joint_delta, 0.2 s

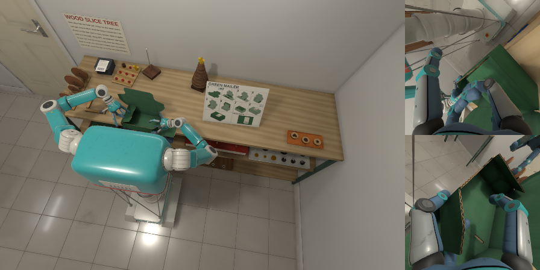R joints 25 32 -44 104 87 -50 35, 369 -14 835, 0 90 -44, 100 1 1, 126, tips 0 -58 123, 46 0 123, 0 101 104, -16 0 121. L joints 50 61 -51 113 109 -78 -45, 345 177 922, -33 -50 -80, 7 84 -54, 0, tips 0 -8 108, 73 0 123, 0 7 91, -63 0 127. Torso joints 443. Base. Camera -317 -394 2176, 44 2 -90, 14 -99 5

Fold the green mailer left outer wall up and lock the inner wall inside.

R492496501486514501474500t500508501i500500500m500496504r490500502 L576431426480414449611500t500485479i500500500m500503504r498500499
